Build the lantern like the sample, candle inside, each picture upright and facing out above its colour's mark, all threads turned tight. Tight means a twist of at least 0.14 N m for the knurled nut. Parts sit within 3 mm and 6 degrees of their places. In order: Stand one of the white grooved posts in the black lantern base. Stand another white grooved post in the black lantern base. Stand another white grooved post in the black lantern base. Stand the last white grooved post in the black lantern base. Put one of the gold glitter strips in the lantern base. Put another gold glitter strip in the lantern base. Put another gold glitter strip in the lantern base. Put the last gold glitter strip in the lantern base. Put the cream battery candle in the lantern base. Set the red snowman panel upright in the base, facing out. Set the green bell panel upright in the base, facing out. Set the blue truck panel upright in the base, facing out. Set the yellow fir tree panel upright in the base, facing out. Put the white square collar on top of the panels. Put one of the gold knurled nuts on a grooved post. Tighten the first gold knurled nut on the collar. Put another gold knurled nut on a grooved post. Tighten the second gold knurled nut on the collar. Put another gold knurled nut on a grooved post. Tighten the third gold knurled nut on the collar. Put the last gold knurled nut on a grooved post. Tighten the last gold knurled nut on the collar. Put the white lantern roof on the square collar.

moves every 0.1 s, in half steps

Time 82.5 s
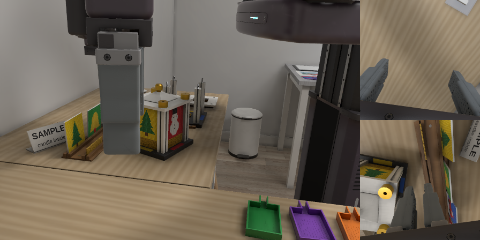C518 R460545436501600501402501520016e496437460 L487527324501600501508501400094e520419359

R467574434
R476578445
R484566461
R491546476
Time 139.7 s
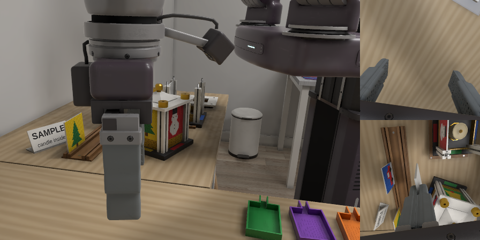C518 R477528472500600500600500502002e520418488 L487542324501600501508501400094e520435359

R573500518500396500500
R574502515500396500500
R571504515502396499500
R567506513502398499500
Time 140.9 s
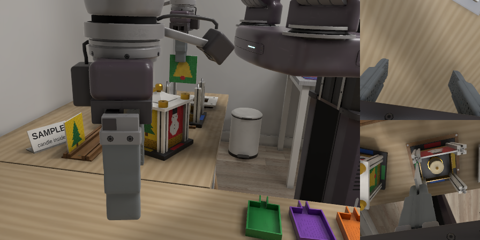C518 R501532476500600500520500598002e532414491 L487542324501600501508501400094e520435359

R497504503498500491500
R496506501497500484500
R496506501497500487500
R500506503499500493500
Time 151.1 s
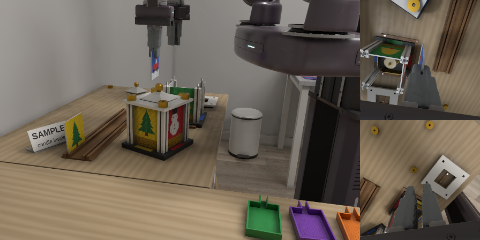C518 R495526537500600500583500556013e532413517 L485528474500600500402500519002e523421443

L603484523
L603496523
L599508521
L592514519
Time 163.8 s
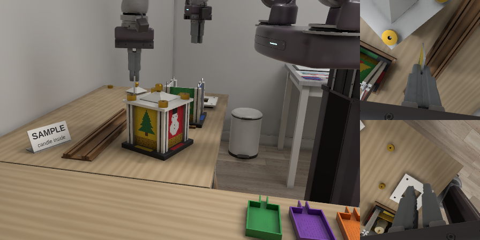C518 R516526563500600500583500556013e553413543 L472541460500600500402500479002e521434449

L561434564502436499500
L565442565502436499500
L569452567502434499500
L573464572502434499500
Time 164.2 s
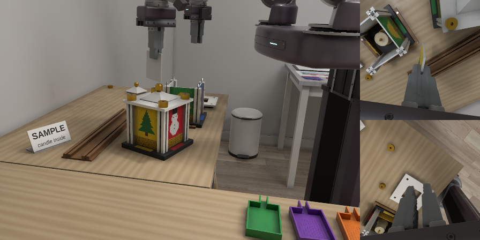C518 R516526563500600500583500556013e552413543 L485529474499600500422499437002e533423455

L576480575502436499500
L576494575502438499500
L574506574502438499500
L568512569502442499500
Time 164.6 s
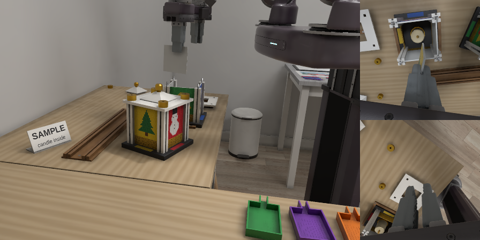C518 R516526563500600500583500556013e552413543 L501527489499600499458499409002e542420463

L554514551502456499500
L536512532502472499500
L518508513502486499500
hold
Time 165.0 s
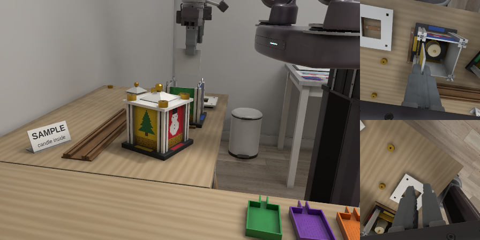C518 R516526563500600500583500556013e552413542 L509530497500600499480499402002e545420468

L502500499
hold
L502500499501500502500
L506508498502498509500
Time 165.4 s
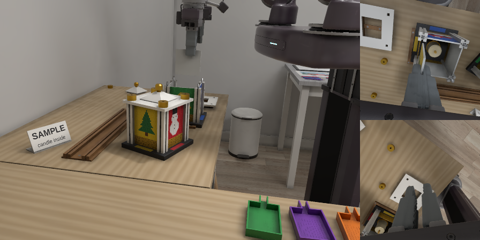C518 R516526563500600500583500556013e552413543 L508530497499600500481499402002e544421468

L509518498504498515500
L509518498504498512500
L507512499502500506500
L503508497
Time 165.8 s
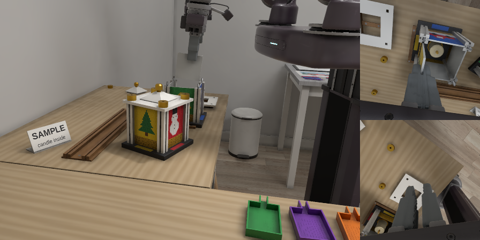C518 R516526563500600500583500556013e552413542 L510533497492600501482500402002e546421468

L503506497
L502504499
L502504499
L503502497
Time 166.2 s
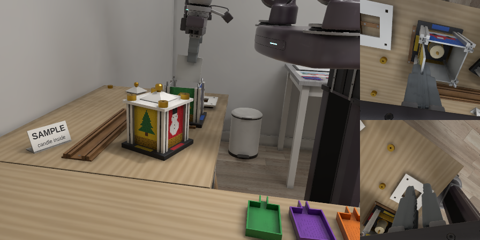C518 R516526563500600500583500556013e552413543 L510535497492600501481500402002e545421469

L503502497500500497500
L503502497499498493500
L499502498498498491500
L497500500499500493500
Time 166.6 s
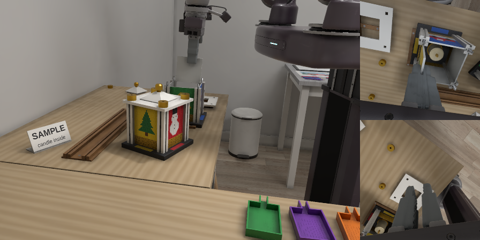C518 R516526563500600500583500556013e552413543 L509536497497600500482500402002e544423469

L497500500499504493500
L499502498499502496500
L499502498
L499500498499498498500
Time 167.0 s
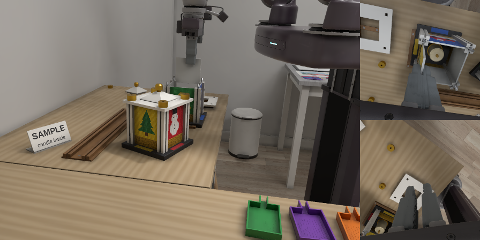C518 R516526563500600500583500556013e552413542 L509536497500600500481500402002e542424470

hold
hold
L503500497501500502500
hold
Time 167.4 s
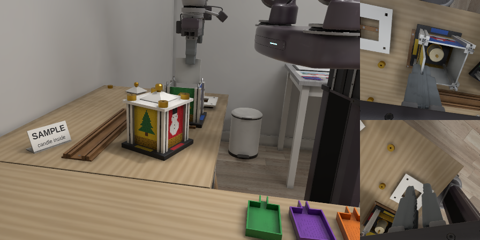C518 R516526563500600500583500556013e552413542 L509537497500600500482500402002e542424470

hold
L502516499
L502536499
L502556499
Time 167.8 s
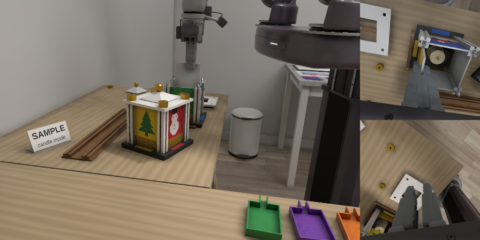C518 R516526563500600500583500556013e552413543 L509542498500600499482500402002e540427471

L502566499
L503558497
L502542496
L502524499
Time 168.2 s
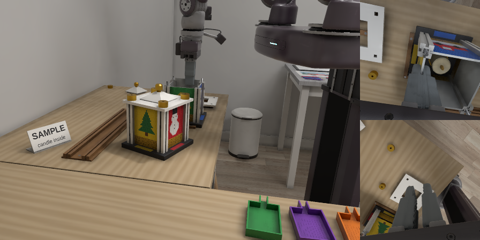C518 R516526563500600500583500556013e552413542 L509553497500600500482500402002e536434475

L503514497
L502506499
hold
hold
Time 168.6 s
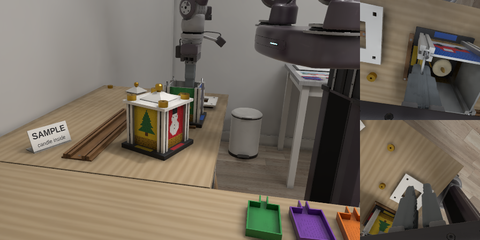C518 R516526563500600500583500556013e552413542 L509554497500600500482500402002e535436476

L502500499500500500511
hold
hold
hold
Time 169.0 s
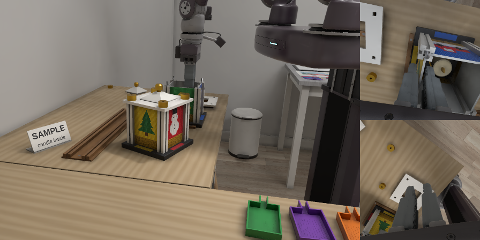C518 R516526563500600500583500556013e552413542 L509555497501600499482500402013e535436476

hold
hold
L503472497500500500535
L503448500500506500500
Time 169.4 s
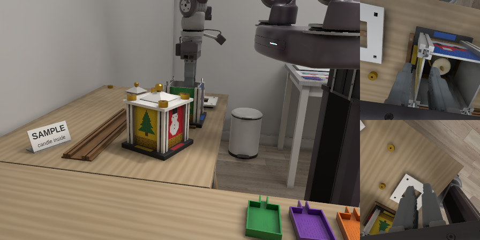C518 R515526563500600500583500556013e552413542 L509553497501600499482499402028e535435475

L505450516501540502500
L512468534500576500500
L515484544500598500500
L515494547500604500500
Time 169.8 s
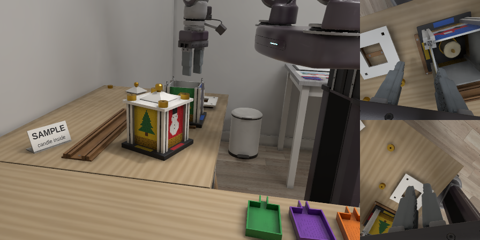C518 R516526563500600500583500556013e552413543 L511545505500600500432500426048e540431476

L515504544500604500500
L514508540500604500500
L512514534501604502500
L513520528501604502500
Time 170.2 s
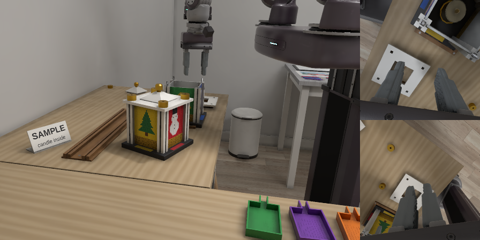C518 R516526563500600500583500556013e552413542 L513548513500600500400500493048e541434481

L510524525500604500500
L510530522500604500500
L508532519501604502500
L507536515501604502500
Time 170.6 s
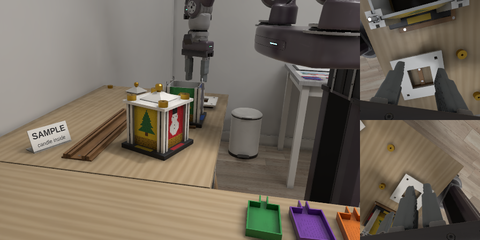C518 R516526563500600500583500556013e552413542 L515555518500600500423500564048e541440486

L506538513500604500500
L504540512500604500500
L505544509501604502500
L505542506501598502500
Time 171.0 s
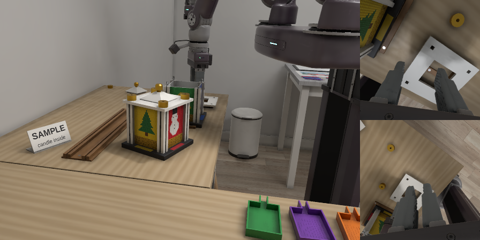C518 R516526563500600500583500556013e552413542 L516564521500600500488500599048e540448490

L504532505501574502500
L503520503500548500500
L503510500500524500500
hold
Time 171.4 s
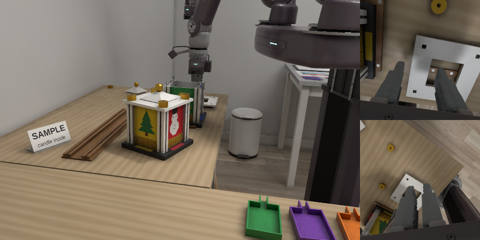C518 R516526563500600500583500556013e552413542 L516568521500600499519501598048e539452492

hold
hold
L502518499
L500538500
L500540500
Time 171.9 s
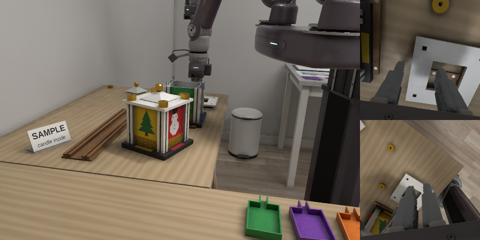C518 R516526563500600500583500556013e552413542 L516572521501600499519501598048e538456492

L500530500
L502516499
hold
hold
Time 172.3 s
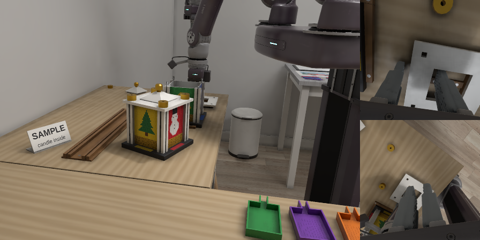C518 R516526563500600500583500556013e552413542 L516576522500600499519500598048e538459493

L503498497500500500460
L502498499500500500460
L502498499500500500460
L502498499500500500490
L502498499500500500490
L502498499500500500490
hold
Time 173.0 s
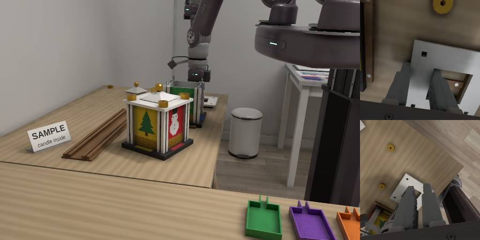C518 R516526563500600500583500556013e552413542 L516576522501600499519501598031e538459493

hold
L502472496
L501444492
L497418477
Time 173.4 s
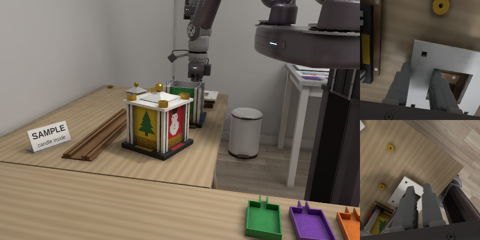C518 R516526563500600500583500556013e552413542 L515569521500600499519500598031e539455492

L494406461
L491398448
L489402442
L486416429
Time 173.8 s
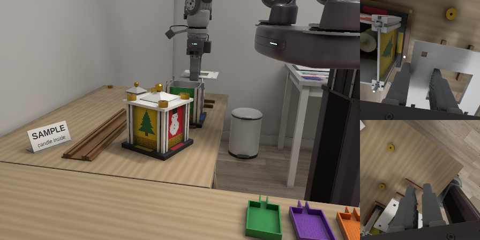C518 R516526563500600500583500556013e552413542 L513549510500600500519500598031e541437482

L484430416
Re502500499 L482460401e489452442
L480488393
L479508391
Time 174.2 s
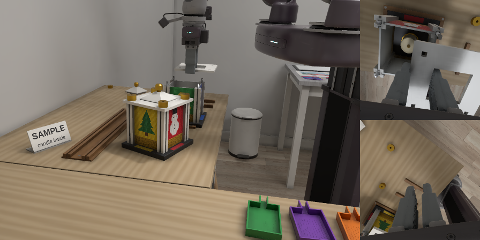C518 R516526563500600500583500556013e553413542 L509542493501600500519500598031e539426469

L480516395
L485514420
L491510448
L497506474
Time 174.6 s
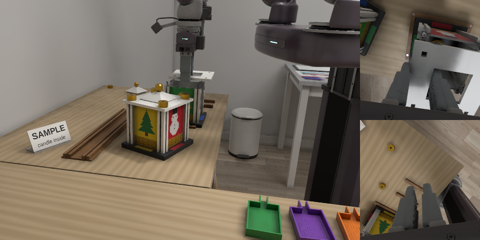C518 R516526563500600500583500556013e553413543 L505545476501600500519500598031e534426461

hold
hold
hold
L487502500
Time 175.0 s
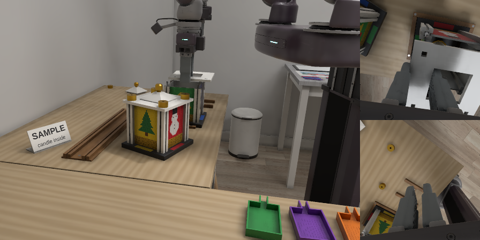C518 R516526563500600500583500556013e553413542 L505546475501600499519501598031e534426460

L474506503
L475510504
L484512503
L493512501
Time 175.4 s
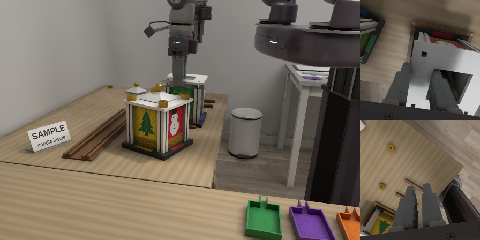C518 R515526563500600500583500556013e553413542 L500548476501600499519500598031e531430461

L500512500
L502512499
L502512499
hold
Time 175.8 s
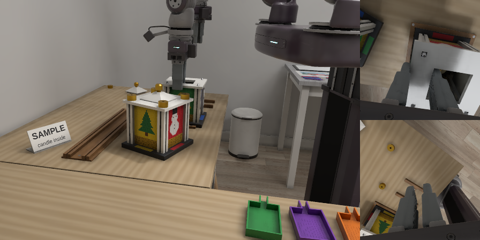C518 R516526563500600500583500556013e553413542 L500551476501600499519500598031e529432462

L503502497
hold
hold
L502500499500500500511
hold
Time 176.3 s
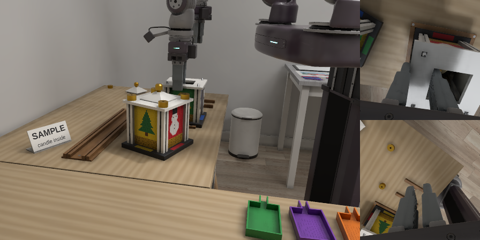C518 R516526563500600500583500556013e553413542 L500551476501600500519500598036e529432462

hold
hold
hold
hold
L503474497
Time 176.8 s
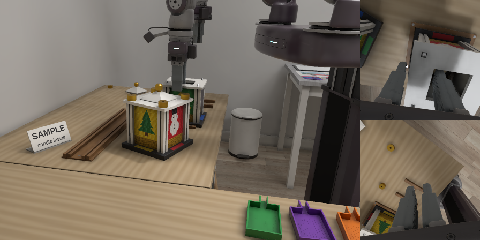C518 R516526563500600500583500556013e553413542 L500551476501600499519500598042e529432462

L501454504502494499500
L496454534502464499500
L493468565500432500500
L489484586500414500500
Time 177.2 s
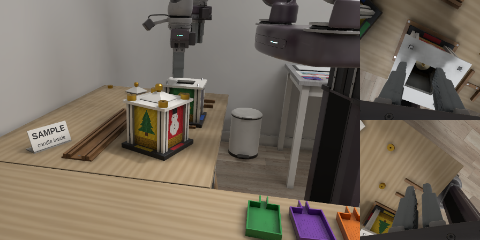C518 R516526563500600500583500556013e553413542 L499543485501600500486500599042e533428464

L489496591500406500500
L487502592501404502500
L487504590501404502500
L488508584503404500500
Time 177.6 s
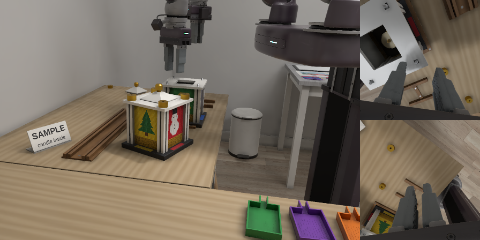C518 R516526563500600500583500556013e553413542 L496544505500600499426501567042e533435474

L490516580503404500500
L491528572503404500500
L492538563501404502500
L491552553501404502500
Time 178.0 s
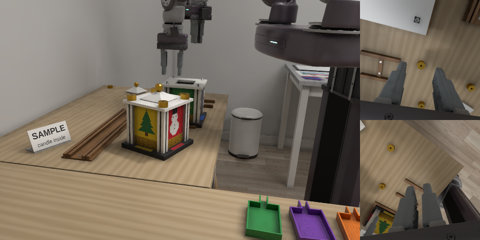C518 R516526563500600500583500556013e553413542 L494549518500600499401500513042e532445483

L495562545501404502500
L495570535503408500500
L497574528503414500500
L498560517501434502500
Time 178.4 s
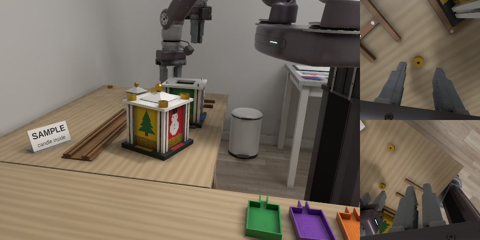C518 R516526563500600500583500556013e553413542 L493563527500600499414500448042e530461489

L499538508501458502500
L500518503501478502500
hold
hold
